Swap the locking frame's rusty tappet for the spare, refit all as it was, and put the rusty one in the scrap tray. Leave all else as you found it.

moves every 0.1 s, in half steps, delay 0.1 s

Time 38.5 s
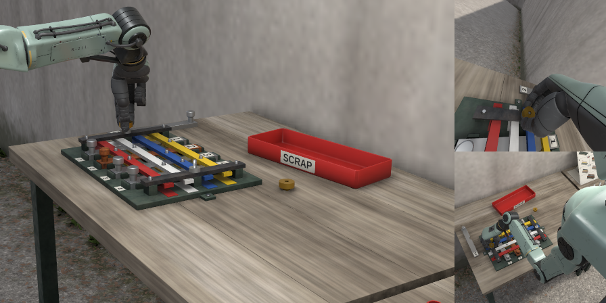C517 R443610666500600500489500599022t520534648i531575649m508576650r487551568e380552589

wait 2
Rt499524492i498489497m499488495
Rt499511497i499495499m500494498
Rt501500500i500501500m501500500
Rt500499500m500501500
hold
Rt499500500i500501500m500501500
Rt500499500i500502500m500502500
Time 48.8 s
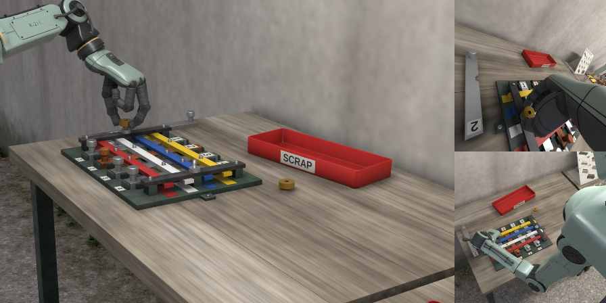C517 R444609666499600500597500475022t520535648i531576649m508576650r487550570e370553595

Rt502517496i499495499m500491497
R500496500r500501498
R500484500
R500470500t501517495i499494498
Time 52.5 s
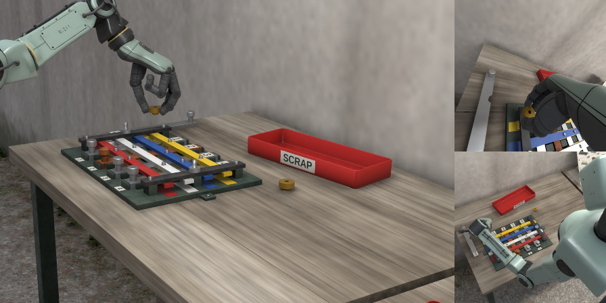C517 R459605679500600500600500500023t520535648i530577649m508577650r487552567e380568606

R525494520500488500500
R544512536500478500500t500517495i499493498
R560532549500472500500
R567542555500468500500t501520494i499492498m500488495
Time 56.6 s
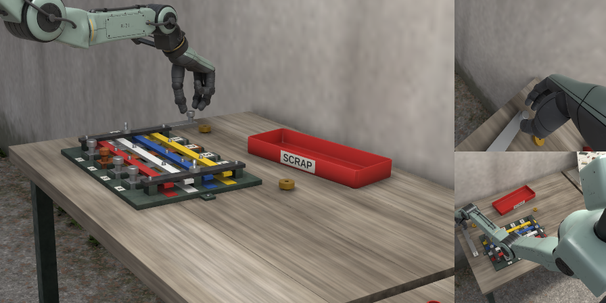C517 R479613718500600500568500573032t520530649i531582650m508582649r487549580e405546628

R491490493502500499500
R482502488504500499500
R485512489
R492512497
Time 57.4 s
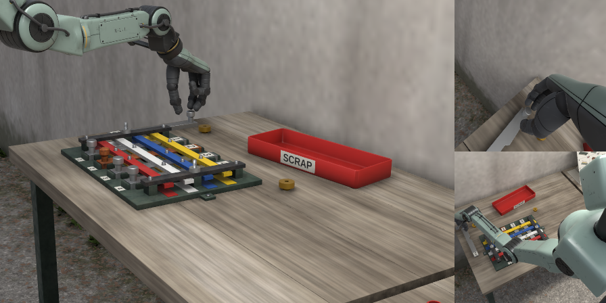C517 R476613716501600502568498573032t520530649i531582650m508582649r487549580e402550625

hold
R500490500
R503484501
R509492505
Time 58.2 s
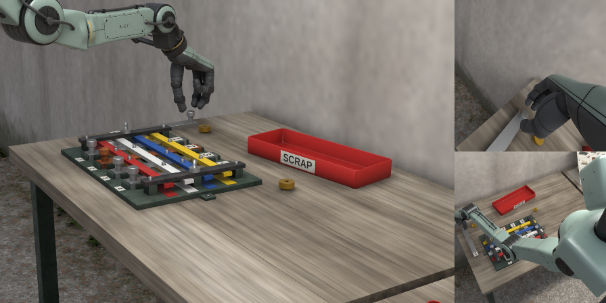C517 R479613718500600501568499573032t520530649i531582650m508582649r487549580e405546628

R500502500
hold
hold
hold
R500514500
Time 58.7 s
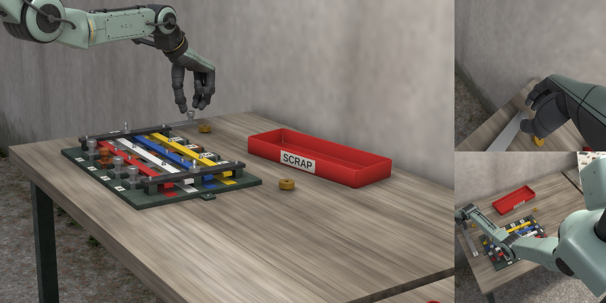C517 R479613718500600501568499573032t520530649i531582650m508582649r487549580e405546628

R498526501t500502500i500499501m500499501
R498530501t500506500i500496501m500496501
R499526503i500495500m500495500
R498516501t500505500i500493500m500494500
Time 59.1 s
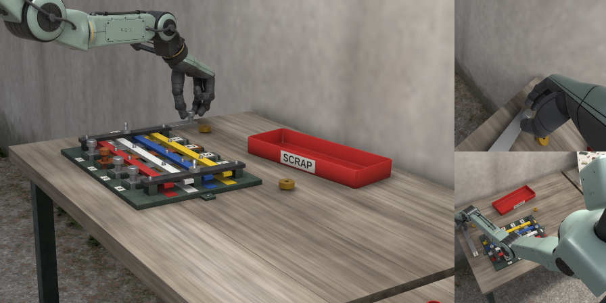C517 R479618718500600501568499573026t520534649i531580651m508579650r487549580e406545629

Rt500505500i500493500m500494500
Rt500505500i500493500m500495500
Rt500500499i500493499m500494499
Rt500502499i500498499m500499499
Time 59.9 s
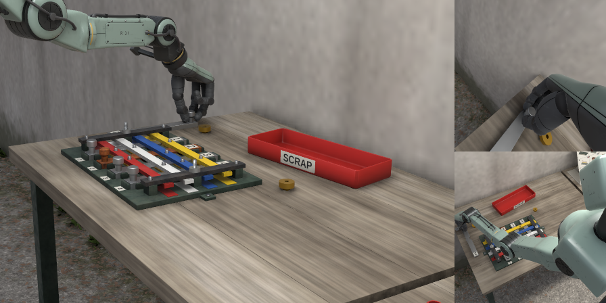C517 R478620718500600501568499573010t520540648i530569649m508570649r487549578e406545629

Ri498488496m499490495r500500497
R500494500501500497500m500492496r500500497
R497488499502500495500t502520492r500501497
R495480498503500492500r500501497
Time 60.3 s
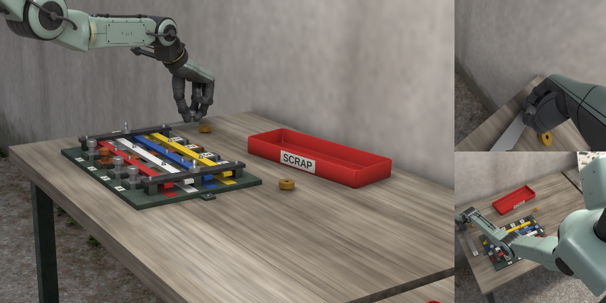C517 R479619718501600501568499574006t520544648i531570650m507568649r487549573e405546628

R494472496506500489500
R491470495508500488500t502520493r500501497
R491466495508500488500
R497470493506502489500
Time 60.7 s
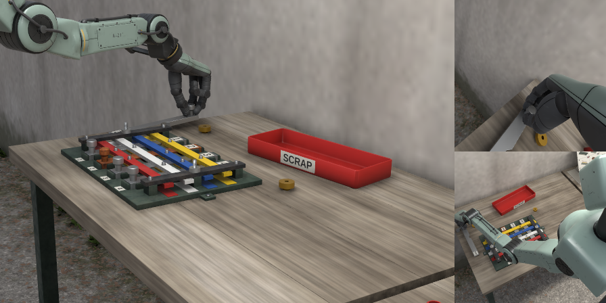C517 R478614717509599506567489573006t520544647i531570650m508568649r487550569e399553623

R507480491503506492500i497487495r499501499
R522488489500510496500
R537494485501514497500
R548496479500518500500
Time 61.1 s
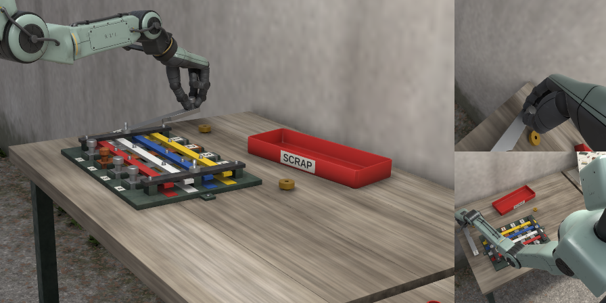C517 R481610715515599508571484569006t520543648i531569649m507567649r486551568e399554621

R552496475500522500500
R554494474500524500500
R551498471500524500500
R546498475500522500500
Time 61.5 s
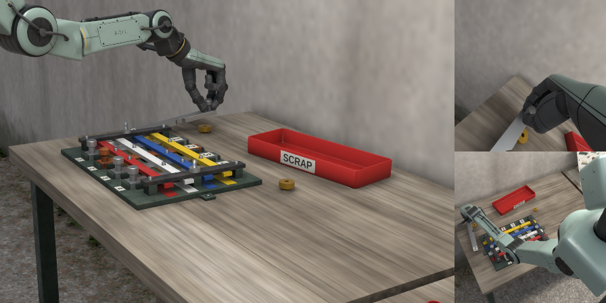C517 R492610710515599506582484556006t520543648i531569649m507567649r486551568e404550623

R535502480498518501500
R527500487498512501500
R516504492497506503500
R509504496498502505500
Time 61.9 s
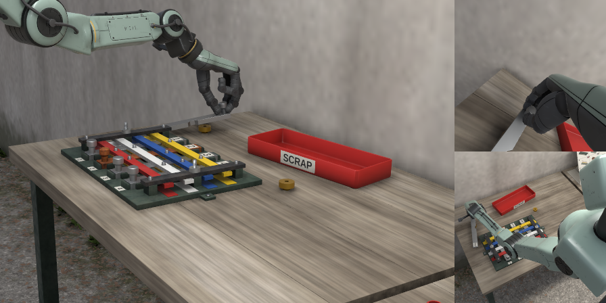C517 R499611706514599503588486546006t520543648i531569649m507567649r486551568e407547625

R504508499500502504500
R500506500499500503500
R500504500499500503500
R500502500t501510497i499493498m500496498
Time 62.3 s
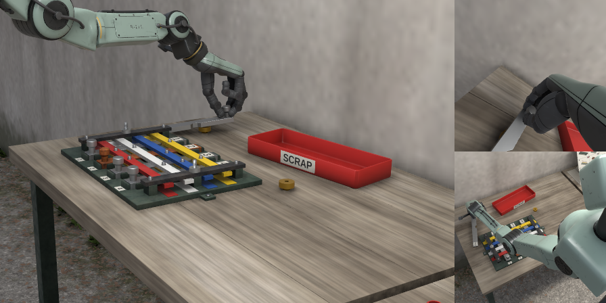C517 R501614706511599502589489545006t520544648i531569649m507568649r486551568e410543627

Rt501500500i500500501m500500499
Rt500499500i500501500m500501500
hold
Rt500500499i500501500m500501500
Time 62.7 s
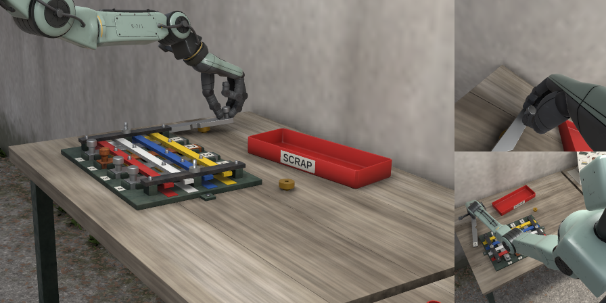C517 R501614706510599502589490545009t520541648i531570650m507569649r486551568e410543627

Rt500499500i500501500m500501500
Rt500496500i500506500m500505500r500500501
Rt500491500i500511500m500512500r500498505
Rt500488501i499512500m501514500r501499506
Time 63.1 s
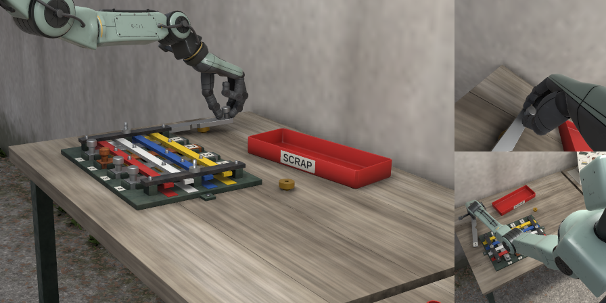C517 R501614705511599502589490545017t520538648i531574650m507573649r486551569e410543627

Rt500494500i500506500m501508500r501499507
Rt500498500i500501500m500501500r500499506
Rt500501500r500499505
Ri500499500r500499503
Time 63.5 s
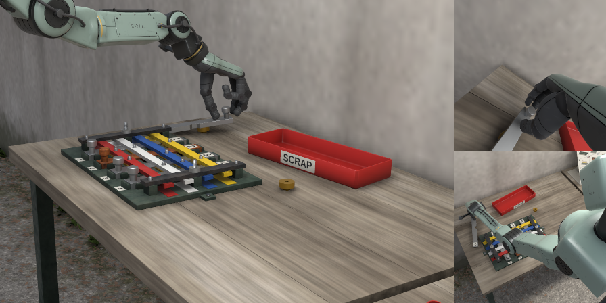C517 R501614705511599502589490545033t519530648i531583650m508583649r486549577e410543627

hold
hold
hold
R500478500
R500456500
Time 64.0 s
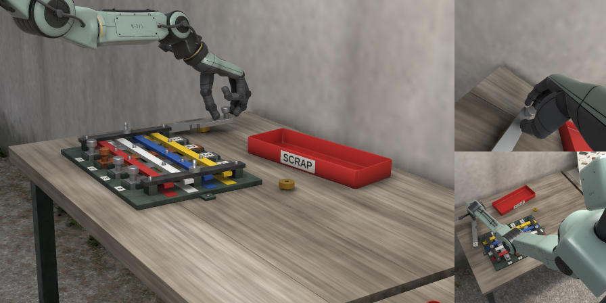C517 R501613705510599502589490545032t520531648i531582650m508582649r487548579e410543627

R500452500
R499464498
R500480500
hold
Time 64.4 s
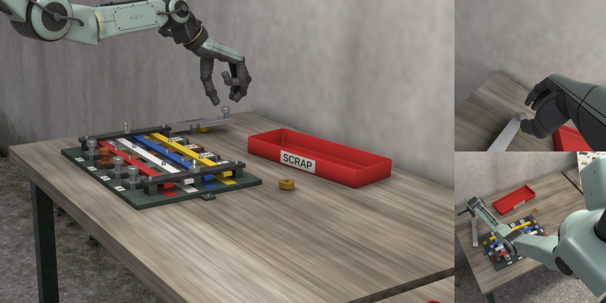C517 R501604705511599502589489545032t520531648i531582650m508582649r487548579e409545626

hold
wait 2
Rt500495501i499506502m500495498
Rt500482502i497521503m499481484
Rt500468501i494530501m499474465
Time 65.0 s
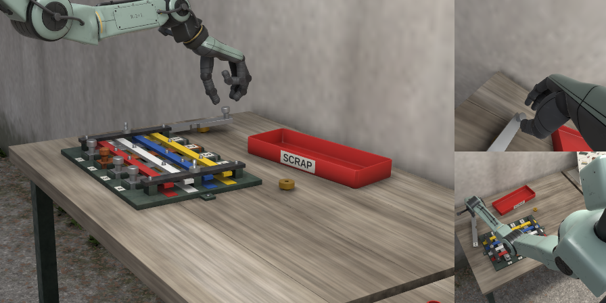C517 R501604706511599502589490545036t519528649i530586651m508578647r487548579e409545626

Rt500466499i494533497m500479453
Rt500475497i493522496m501491461
Rt500487497i494511497m501497482
Rm501499493
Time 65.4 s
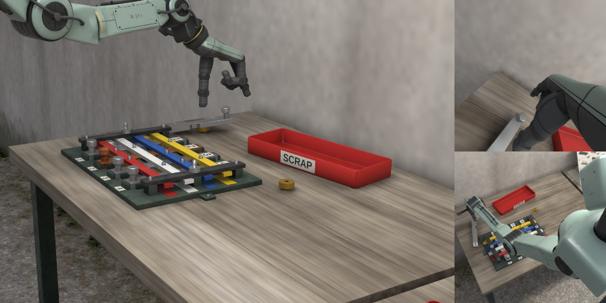C517 R501604706511599502589490545079t519490648i522624649m507552594r487548579e409545626

Rm500500496
Rm500501497
R499498498t500507502i500493502
R494492496500496500500t500510502i500489502
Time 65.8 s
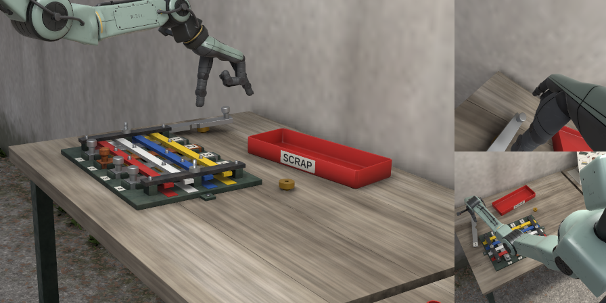C517 R501604706511599502589490545082t519487647i519625648m508552590r487548579e409545626

R491486493500492500500t500512501i500488501
R485490489500486500500t500511500i500489500
R478498483498480501500t500509500i500490500
R470504479498476501500t500509500i500490500
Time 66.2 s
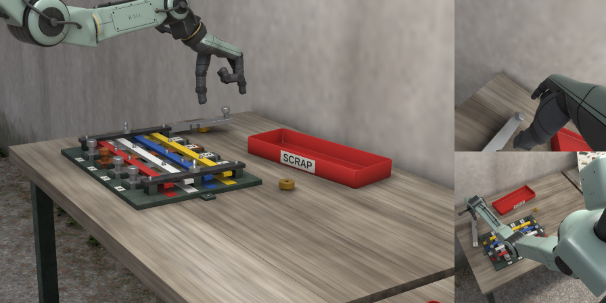C517 R498602704510599503585490552059t519502649i519609650m508553590r487548579e407550621

R468504478500474500500t500510500i500490500
R467506476499472503500t500510500i500490500
R466506475499472503500t500509500i500490500
R467504476498472501500t500509500i500490500
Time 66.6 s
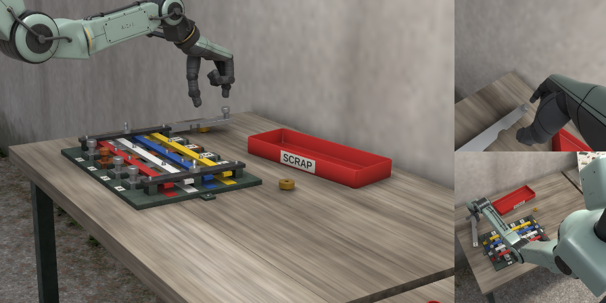C517 R491603699510599504572490569041t519514649i519595650m508553590r487548579e403556614

R467506476498472501500t500509500i500489500
R469506476499472503500t500510500i500494500
R467506476499474503500t500504500i500498500
R467504476499474503500t501505499i501492499m500500499r500500499
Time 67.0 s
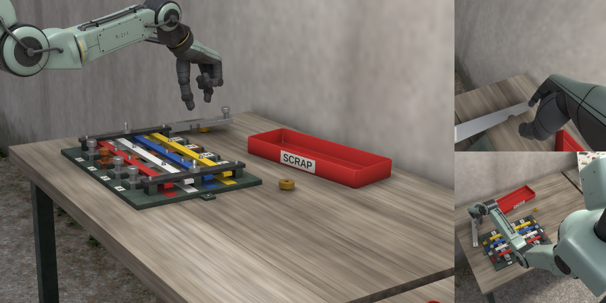C517 R483604693508600505556491583024t519526649i520585650m508552590r487548579e399561608

R467504476499472503500t500501500i500498500m500500501r500500501
R467504476498472501500i500499500m500500501r500500501
R467506476498472501500t500509498i501493498m500500498r500500499
R467506476499472503500t500502500i500501500m500500499r500500499
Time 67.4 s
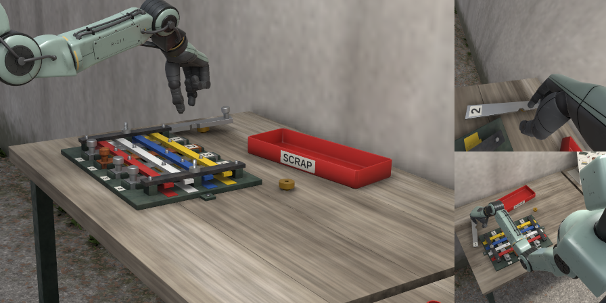C517 R477604689508600505539492592021t520527649i520582650m508552590r487548580e397563604

R469504476499472503500r500500501
R467506476499472503500i499504501m500500501r500500501
R467504476499474503500t500499500m500500501
R467504476499474503500
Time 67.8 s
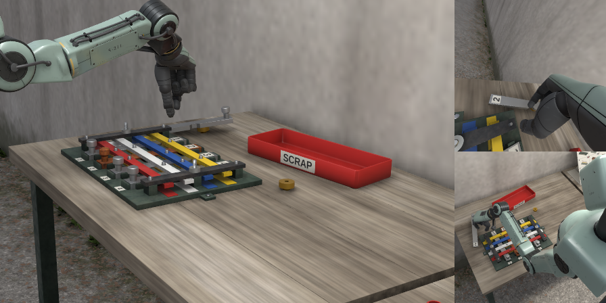C517 R468606683505600506516493598019t519530649i520583650m508552589r487548580e395565600

R467506476497472503500
R469506476497472503500
R470504478499472503500
R468504478499472503500
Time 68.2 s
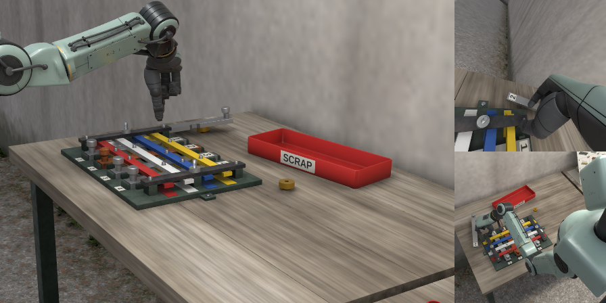C517 R461607677503600506495494600019t519529649i520583650m508552590r487548580e395566598

R467504476499472503500
R467504476496472501500
R467506476496474501500
R468506478499474503500
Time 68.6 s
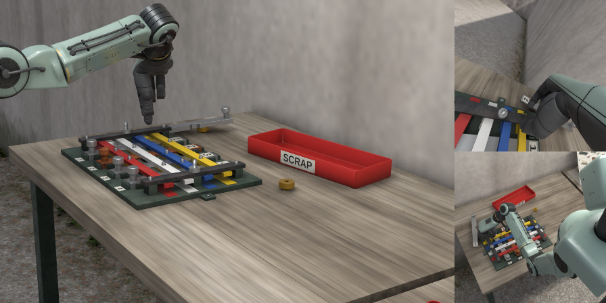C517 R453608672501600505474495596019t519529649i520583650m508552590r487548580e394567596

R468504478499472503500
R470504479497476503500
R476504482497480503500
R482504488499484503500
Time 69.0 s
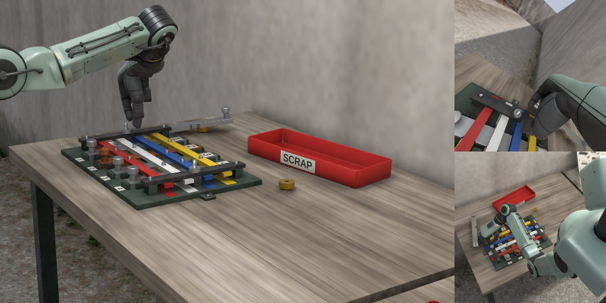C517 R447609668499600504457496590019t519529649i520583650m508552590r487548580e393567596

R488504492501490502500
hold
R500502500498498501500
hold
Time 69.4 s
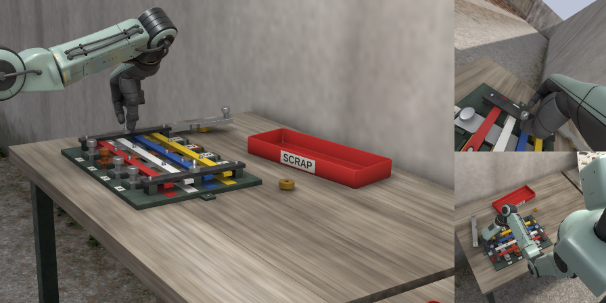C517 R444609666498600504450495586019t519529649i520583650m508552590r487548580e393567596

R500500500
hold
hold
hold
R500514500
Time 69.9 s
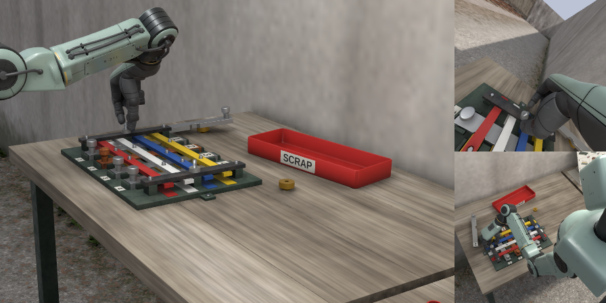C517 R444610666497600504449496586019t519529649i520583650m508552590r487548580e393567596

R500526500t500502500i500498500
R498532501t500505500i500495500
R498528501t500509500i501492500
R499518498t500510500i501495500
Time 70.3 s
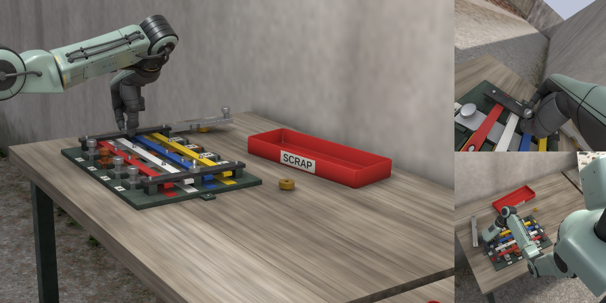C517 R444615666497600503449496586014t520533649i520579650m508552590r487548580e393568595

Rt500504500i501494500
Rt500502499i500496499
Rt501510497i502487496m500500497r500500497
Rt502519494i503479493m500499496r500500496
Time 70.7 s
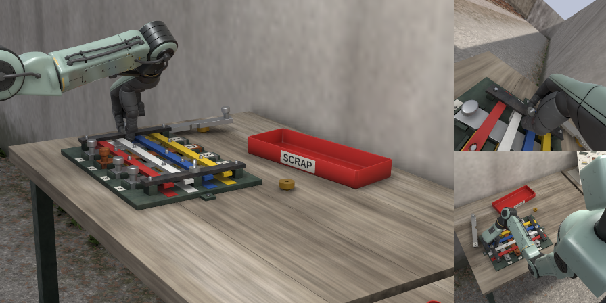C517 R444617666497600504450496586008t519537649i521575650m508552589r487548579e392568595

R500500500t503522493i504478492m500500496
Rt503523492i504478492m500500496r500500496
Rm500500496
Rt502522493m500500496r500500497
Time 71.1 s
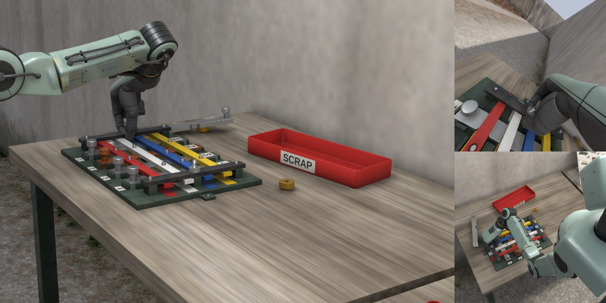C517 R444617666497600504450496586006t520538648i522575650m508552583r487548574e392568595

Rm500500496r500501497
hold
R500498500m500500496r500501497
R500486500
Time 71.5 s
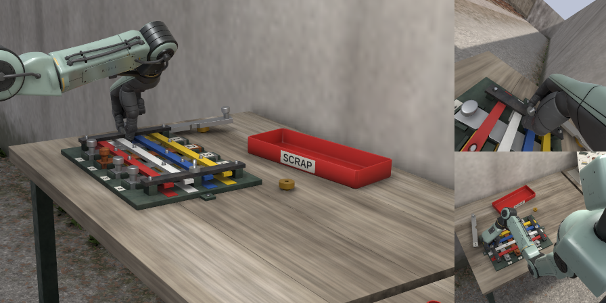C517 R444617666497600504450496586006t520538648i522575650m508552579r487550570e392568595

R500472500m500501498r500501497
R500462500
R500454500
R500450500m500501499r500501499
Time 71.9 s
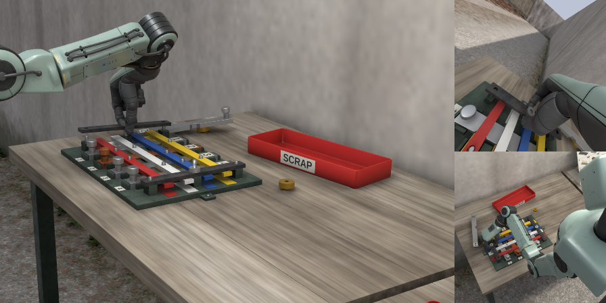C517 R444609666498600504450496586007t519538648i522574650m508553577r487550568e393567596

R500452500
R501468497500502500500
R505486491500504500500
R515498477500510500500
